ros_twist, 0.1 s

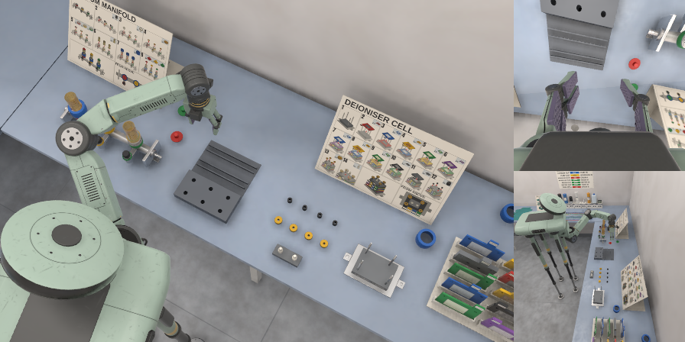R 697 -81 212, 0 0 -100, 6 100 0, 71. Base. Camera -60 -489 1771, 38 12 -92, 26 -96 -2

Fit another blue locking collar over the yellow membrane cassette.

twist: {linear: {x: 0.000, y: 0.000, z: 0.000}, angular: {x: 0.00, y: 0.00, z: 0.00}}
gripper: {position: 0.071}
cmd_vel: {linear: {x: 0.011, y: -0.101}, angular: {z: -0.05}}
